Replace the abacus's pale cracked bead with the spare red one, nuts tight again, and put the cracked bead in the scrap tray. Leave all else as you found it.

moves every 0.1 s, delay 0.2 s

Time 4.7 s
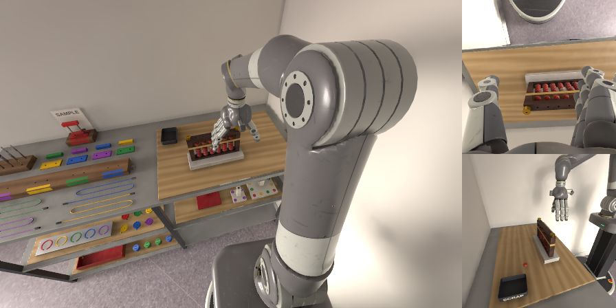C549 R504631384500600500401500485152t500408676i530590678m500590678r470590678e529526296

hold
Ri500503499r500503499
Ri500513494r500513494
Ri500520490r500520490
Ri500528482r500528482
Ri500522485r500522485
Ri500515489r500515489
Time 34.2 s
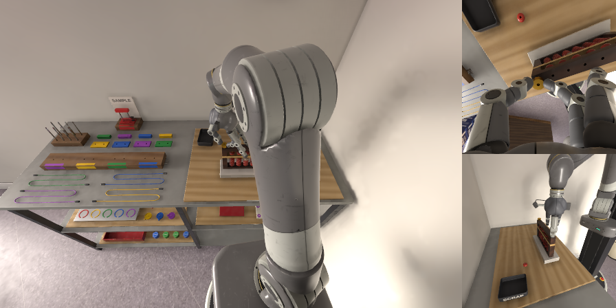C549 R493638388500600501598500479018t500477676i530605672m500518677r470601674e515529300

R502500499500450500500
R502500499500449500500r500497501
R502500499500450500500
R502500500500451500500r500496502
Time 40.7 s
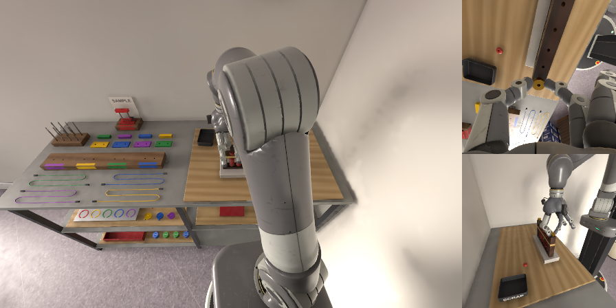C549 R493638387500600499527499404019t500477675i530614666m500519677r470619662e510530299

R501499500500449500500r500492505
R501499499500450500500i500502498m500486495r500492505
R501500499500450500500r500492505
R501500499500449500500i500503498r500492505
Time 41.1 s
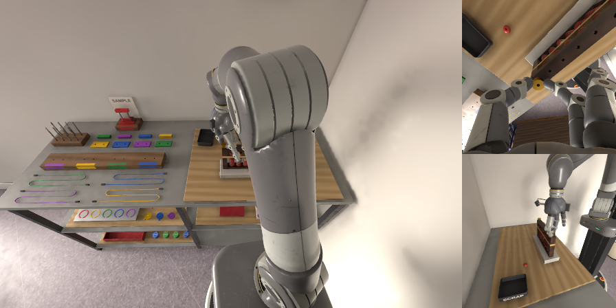C549 R493638388501600500583499444018t500476675i530605672m500519677r470609669e514530300

R501499499500449500500r500492505
R502500499500449500500
R502500499500449500500
R503500499500450500500
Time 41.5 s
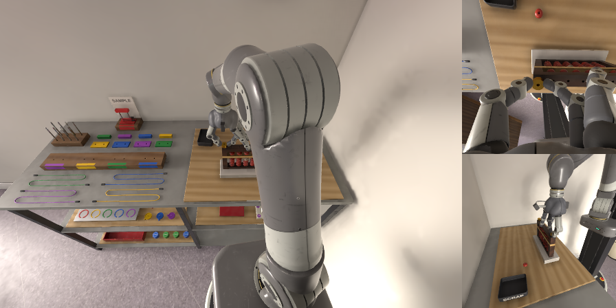C549 R493638388501600501598499518018t500476675i530604673m500518677r470600674e517529300

R503500499499451500500
R503500499499451500500
R503500500500452500500
R503500500500452500500
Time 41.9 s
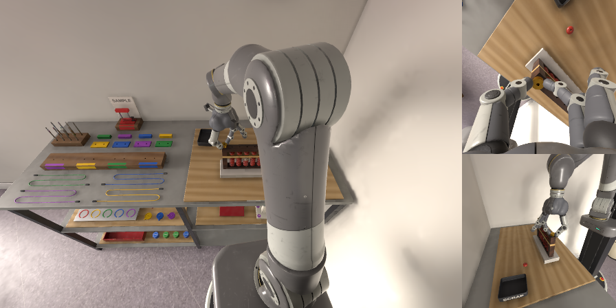C549 R492638388500600500549500587018t500476675i530605672m500518677r470598676e519529301

R503500500500452500500
R503500500500452500500
R503500500500452500500
R503500500500451500500
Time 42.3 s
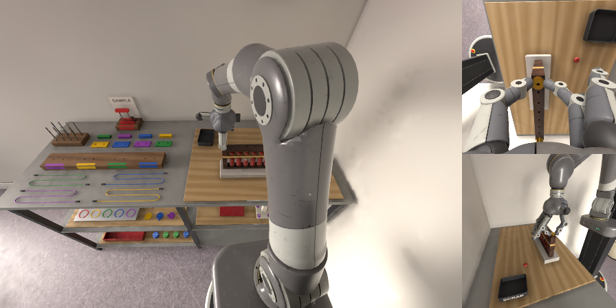C549 R492638388499600500486500599018t500476675i530605672m500518677r470598676e522529302

R503500500500452500500
R503500501500452500500
R503500501500452500500
R503500501501452500500
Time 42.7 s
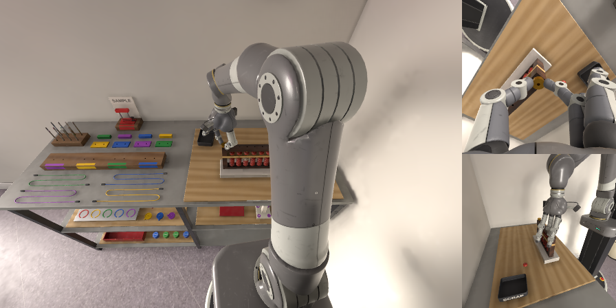C549 R492638387499600500417499556018t500477675i530605672m500519677r470598676e524529303

R503500501501452500500
R503500501500451499500
R502500502500451499500
R502500501500452500500
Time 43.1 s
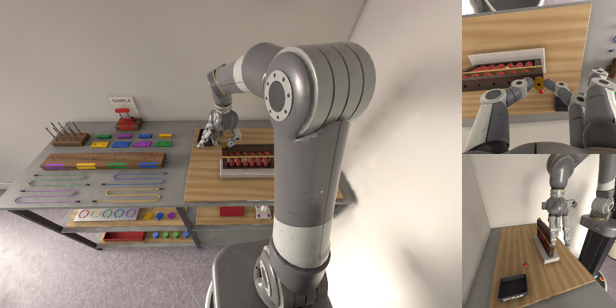C549 R492638387499600500400499494018t500478675i530605672m500520677r470598676e526529304

R501500501500452500500
R501500501500451500500
R501500501500451500500
R501499500500458500500
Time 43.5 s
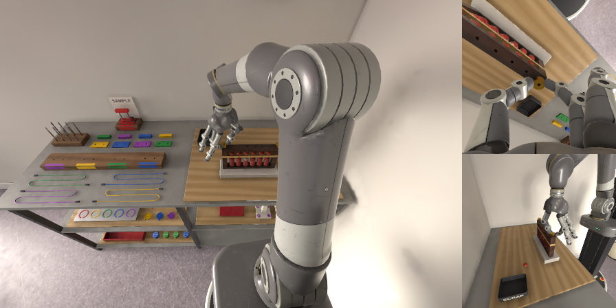C549 R492638387500600499432499427018t500478675i530605672m500520677r470598676e529529305

R501496500500478500500
R500493500500494500500
R500492500
R500494500
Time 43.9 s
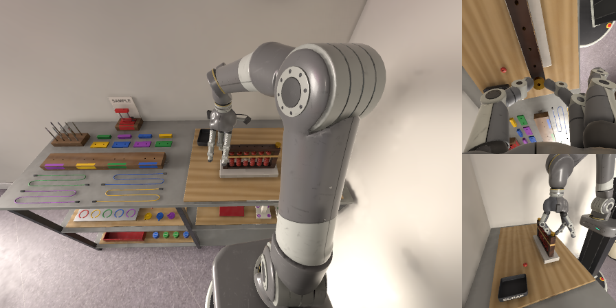C549 R493637387500600499474499403018t500478675i530605672m500520677r470598676e530529305

R500497500
hold
R501499500
hold
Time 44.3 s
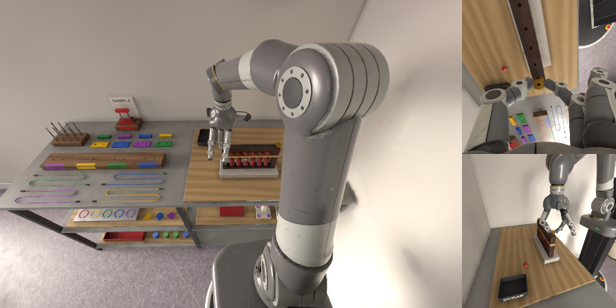C549 R493635387500600499474499403018t500478675i530605672m500520677r470598676e530529304

hold
hold
R500492500
R500486498500501500500
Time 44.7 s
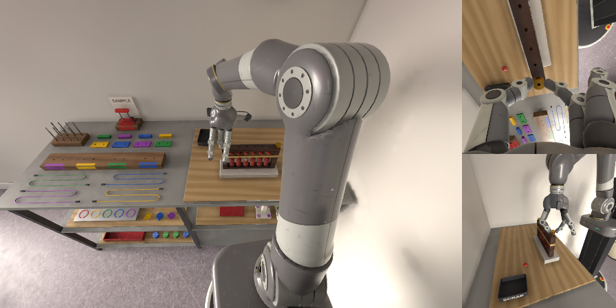C549 R493635387500600499474499403018t500478675i530605672m500520677r470598676e530529304

R503492489500505500500t500509498
R505504477500510500500m500486495
R508515467500514500500
R510524461501516500500t500509497
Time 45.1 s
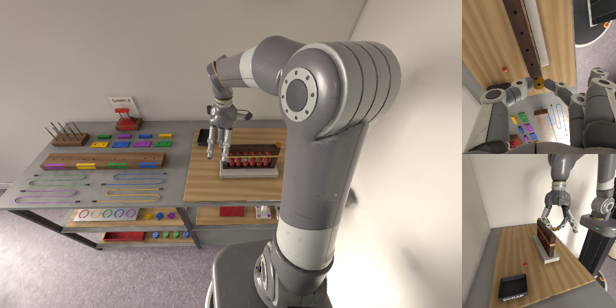C549 R494633382500600499466499406018t500478676i530605672m500520677r470598676e530527298

R509530462500516500500
R508533467500514500500
R506539475500512500500
R505543479499511500500
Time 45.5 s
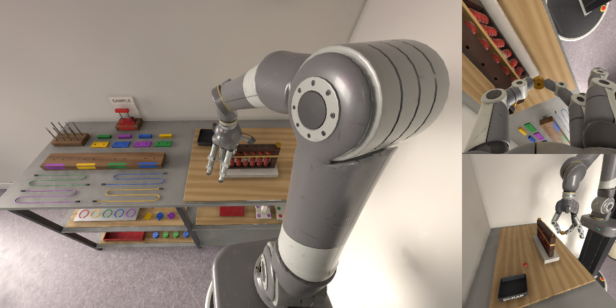C549 R498645366500600500445500416018t500478676i530605672m500520677r470598676e530524289

R504546483499510500500
R503547487500509500500
R503543490500507500500
R502536493500504500500
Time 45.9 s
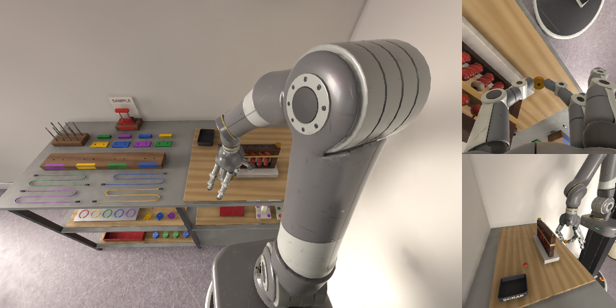C549 R500666358500600499432500426018t500478676i530605672m500520677r470598676e529526296

R501525496501502500500
R500515498
R500510499
R500509499
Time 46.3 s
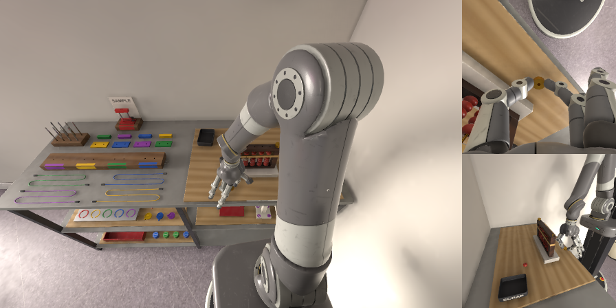C549 R500678356500600500429500430018t500478676i530605672m500520677r470598676e528529305

R500509500
R500509500
R500506500
hold
